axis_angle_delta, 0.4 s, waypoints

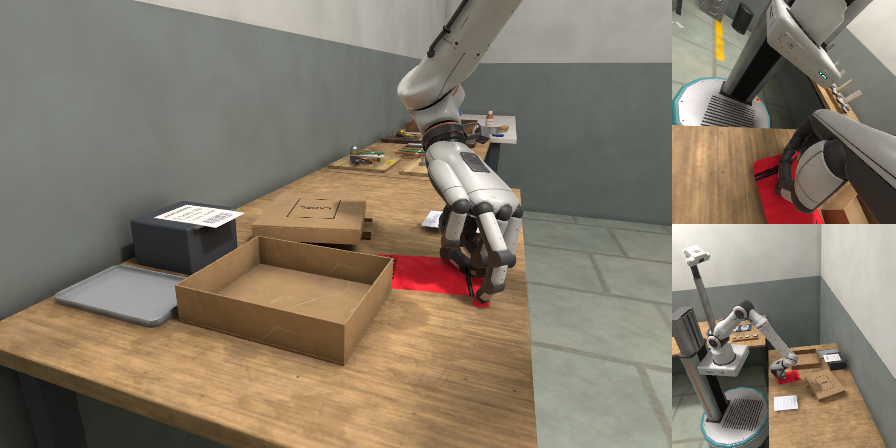R 470 -29 6, 5 13 -99, -88 48 1, 0, tips 22 58 154, 27 73 156, 9 64 89, -10 128 168, -31 59 72. Base. Camera 303 551 283, 54 -78 -33, -82 -57 1

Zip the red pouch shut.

position: -0.2 -0.1 -0.7; rotation: -0.87 -0.45 0.19 2.1; thumb: 0.6 2.3 -1.4; index: 0.5 -2.1 -1.5; middle: 0.0 0.0 0.0; ring: -1.0 -0.8 0.4; little: 0.0 -0.1 0.0
base: 0.0 0.0 0.0
